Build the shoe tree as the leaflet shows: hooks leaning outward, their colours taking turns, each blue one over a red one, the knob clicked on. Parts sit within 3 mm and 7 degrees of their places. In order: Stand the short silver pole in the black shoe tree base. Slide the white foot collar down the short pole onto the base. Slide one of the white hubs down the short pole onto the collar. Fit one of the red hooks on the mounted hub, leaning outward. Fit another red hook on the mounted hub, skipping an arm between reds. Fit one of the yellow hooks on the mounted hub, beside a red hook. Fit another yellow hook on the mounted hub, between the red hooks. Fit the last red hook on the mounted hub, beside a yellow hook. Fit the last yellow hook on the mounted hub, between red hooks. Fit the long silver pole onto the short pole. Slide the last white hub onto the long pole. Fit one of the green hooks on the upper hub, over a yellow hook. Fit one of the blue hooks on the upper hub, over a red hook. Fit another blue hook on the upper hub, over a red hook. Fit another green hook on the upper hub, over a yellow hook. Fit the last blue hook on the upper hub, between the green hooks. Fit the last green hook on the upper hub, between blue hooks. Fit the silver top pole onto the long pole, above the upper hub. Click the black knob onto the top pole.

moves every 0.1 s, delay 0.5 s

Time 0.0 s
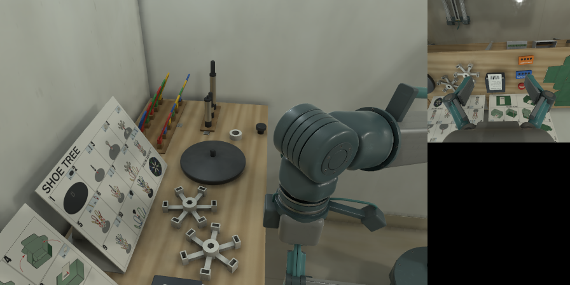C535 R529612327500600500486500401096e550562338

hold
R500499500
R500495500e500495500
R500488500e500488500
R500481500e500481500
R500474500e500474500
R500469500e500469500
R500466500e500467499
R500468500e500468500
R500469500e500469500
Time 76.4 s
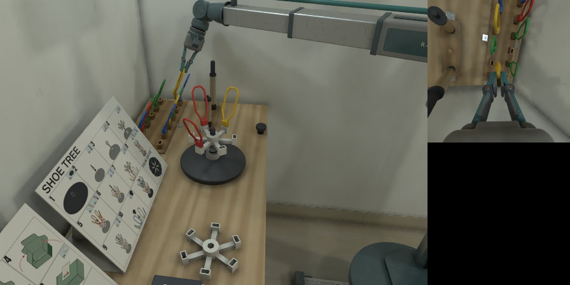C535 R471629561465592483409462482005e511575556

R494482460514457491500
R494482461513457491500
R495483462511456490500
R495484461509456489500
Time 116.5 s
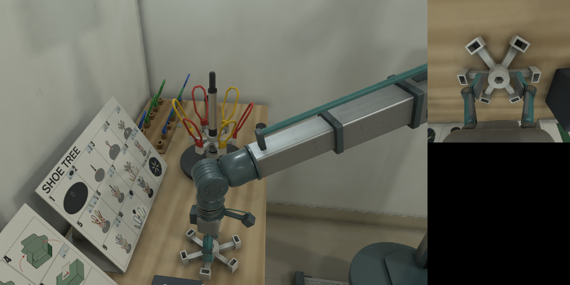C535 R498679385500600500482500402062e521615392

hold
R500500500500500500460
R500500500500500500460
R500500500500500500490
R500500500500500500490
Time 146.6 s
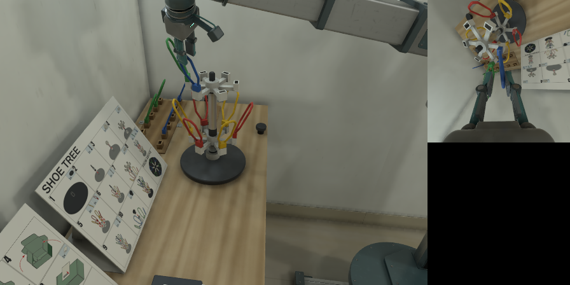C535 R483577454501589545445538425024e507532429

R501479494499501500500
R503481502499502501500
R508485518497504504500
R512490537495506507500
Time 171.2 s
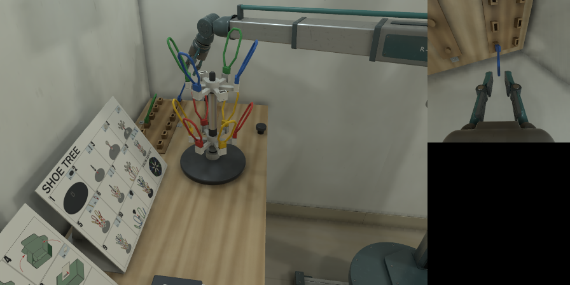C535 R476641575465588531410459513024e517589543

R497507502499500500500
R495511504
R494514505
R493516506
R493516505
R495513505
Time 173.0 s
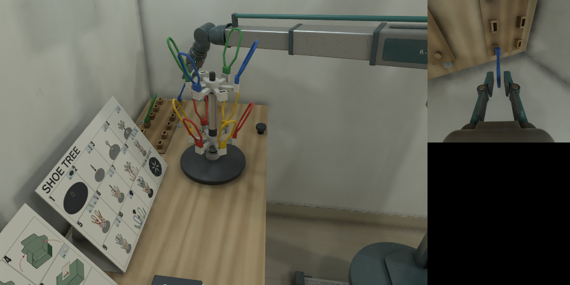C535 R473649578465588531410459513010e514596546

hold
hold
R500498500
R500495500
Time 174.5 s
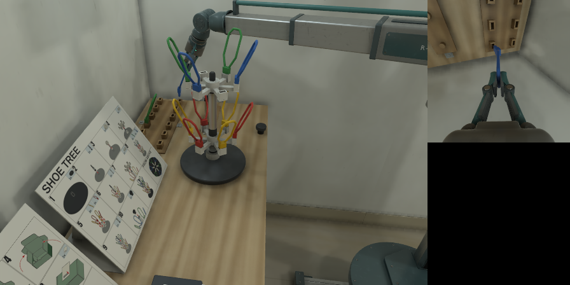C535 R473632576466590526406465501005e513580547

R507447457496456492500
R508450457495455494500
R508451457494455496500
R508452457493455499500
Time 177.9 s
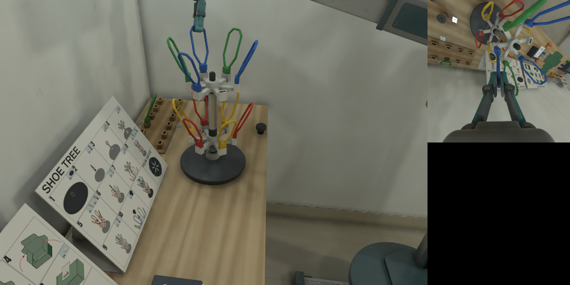C535 R489576504491589456537462415005e515531518

R500500500
R500500500500500500518
hold
hold
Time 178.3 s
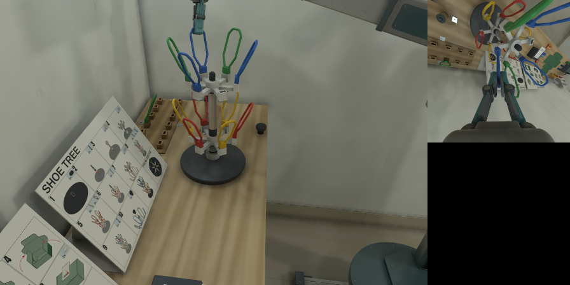C535 R488577504492589456538462416005e515532518

hold
hold
hold
hold
R500497502
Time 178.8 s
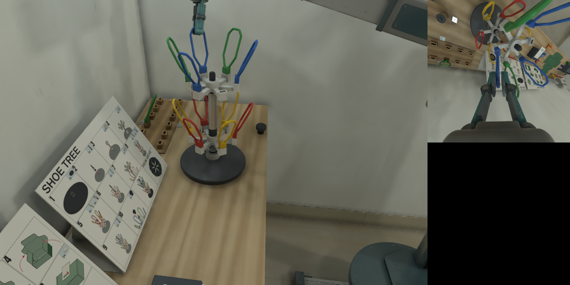C535 R488577504492590456538462416024e515532518

R500494503
R501488506
R502483508
R502480511
R500480514500499501500
R495487520501497503500
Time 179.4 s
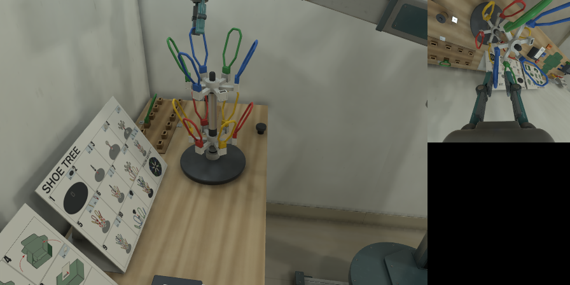C535 R489576505492589456538462416024e515531518

R488496528502495505500
R479510537504491508500
R472521544505487511500
R467534546507483515500
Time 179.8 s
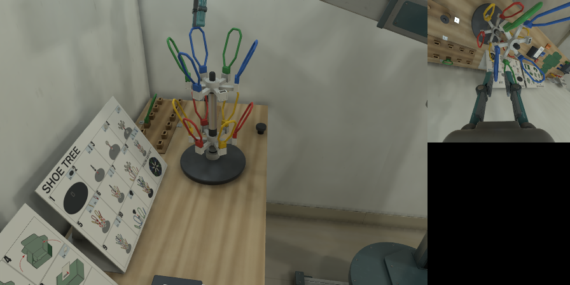C535 R489571508492589456538462416024e515526521

R465545543509480517500
R465555535511477519500
R466561528513475521500
R468565522515474521500
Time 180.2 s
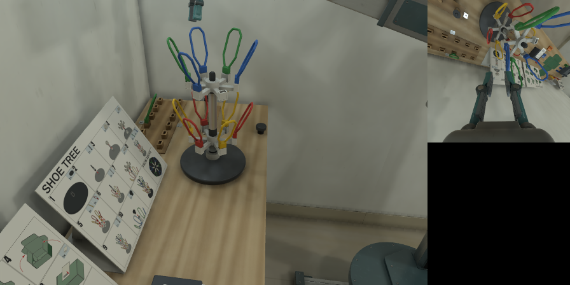C535 R482573520487590459551470419024e511526530

R469568517516473521500
R469570513517474520500
R469571511517474519500
R470570508516476518500
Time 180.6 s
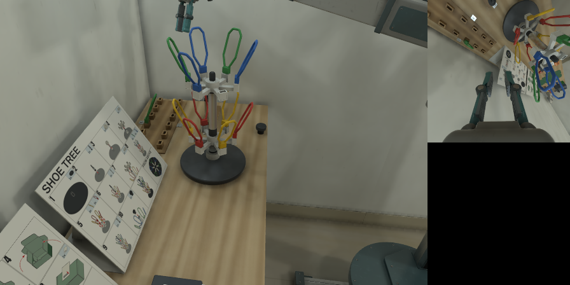C535 R471591532478591465574492434024e505540539

R470569506515478516500
R471566502514482513500
R472562499512485510500
R478549497508490507500
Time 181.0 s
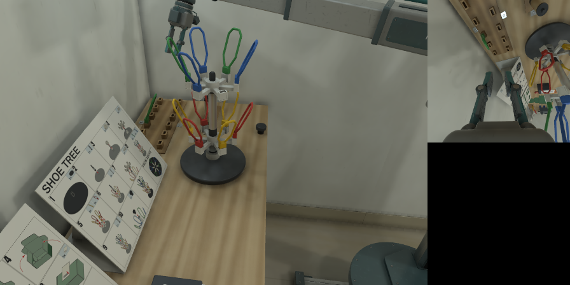C535 R462611536468591472588517456024e501560539

R485534497505495504500
R492518498
hold
R499502499
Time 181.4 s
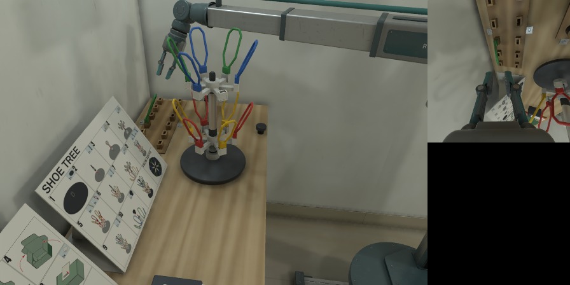C535 R451635537459589479591538483024e497581538

hold
hold
R499503499
R498507498
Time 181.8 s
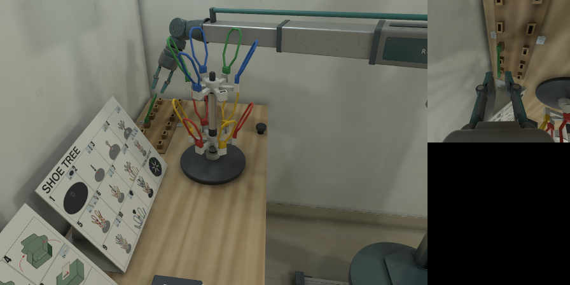C535 R448641537458588480590541487024e494589536

R495511497
R493514496
R492516496
R492516496
R494513497
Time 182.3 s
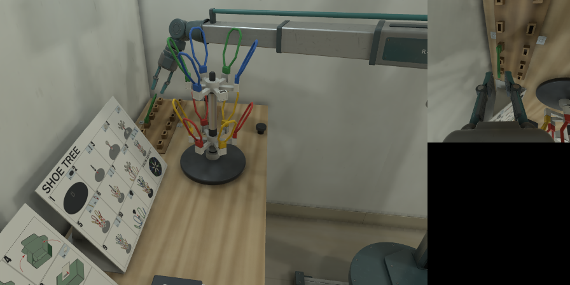C535 R448642537458588480590541487024e494590536

R496509498
hold
hold
hold
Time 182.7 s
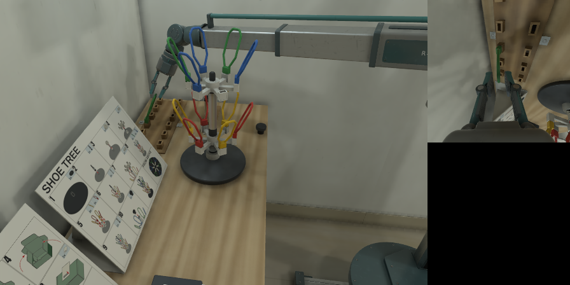C535 R445647535458588480590541487024e492594535

R500500500499500500476
hold
hold
hold
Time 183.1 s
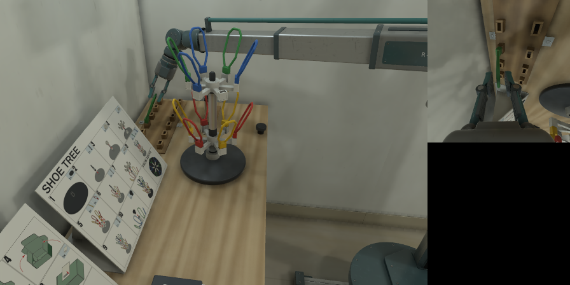C535 R444649535458588480590541487024e491596535

hold
hold
hold
hold
hold
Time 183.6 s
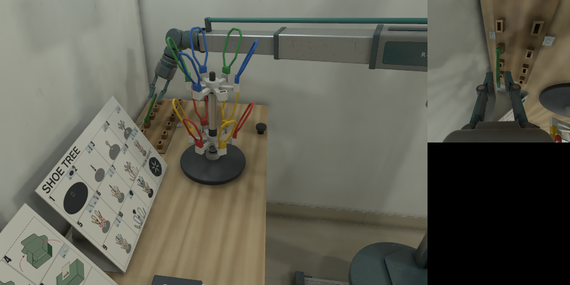C535 R444649535457588480590540486007e491596535

hold
R500498500
R500494500
R500488500
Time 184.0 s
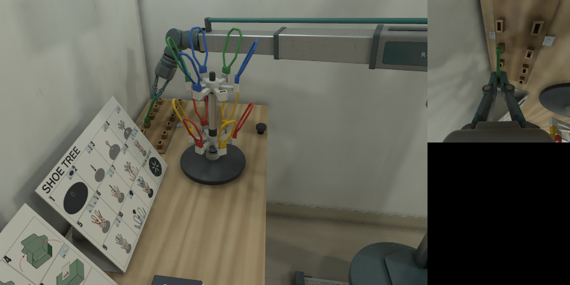C535 R444649535457588480590540486005e490596535

R500481500
R500472500
R501463499
R504448497
R507436494
R511426490
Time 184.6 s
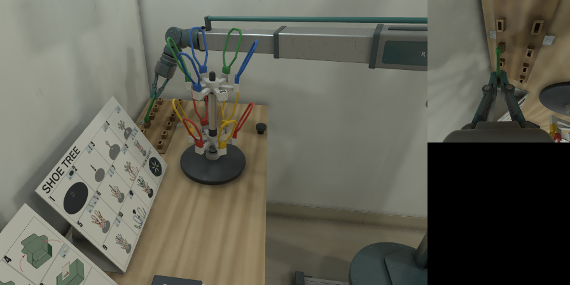C535 R444645535458588480590540486005e490594535

R515423486
R519423483500501500500
R522424480500502500500
R525425477500505499500
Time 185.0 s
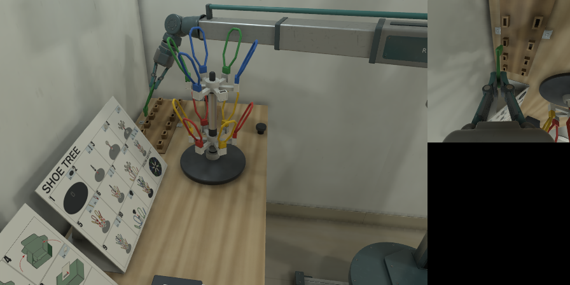C535 R446628534458588480590540486005e492580534

R527427474500509498500
R529430471499513497500
R531433468499516497500
R532436464499518497500
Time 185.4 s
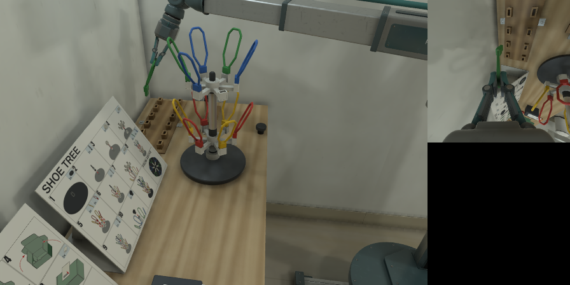C535 R452603528457588481590541485005e497557529

R533438461500520497500
R534443457500521497500
R535448453500522498500
R537456450500522498500
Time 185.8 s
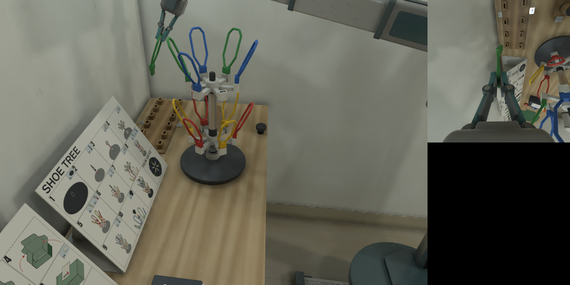C535 R460583520457589485589538474005e506536518

R538465446500522499500
R538476444500522499500
R538486444500521500500
R540497443500520500500
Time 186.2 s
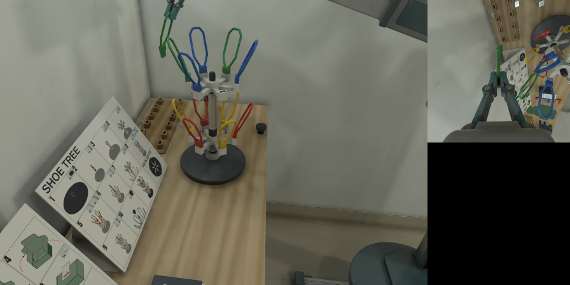C535 R473561504458591497580535452005e517519500

R542505443500520501500
R543514442500519501500
R544521442500518501500
R543527444501516502500
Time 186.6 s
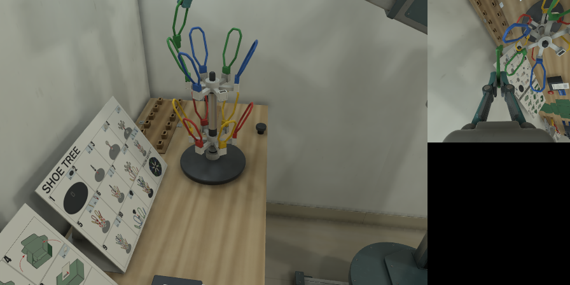C535 R484554489459591506568535435005e529511479

R542530448501515502500
R536530457500512502500
R527528467500508501500
R516522481
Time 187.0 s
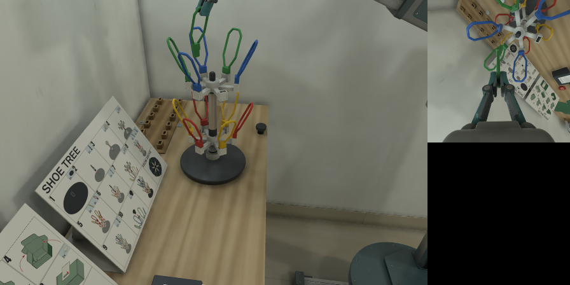C535 R497557470460590515552536422005e543515457

R508516490500502500500
hold
hold
R500501500
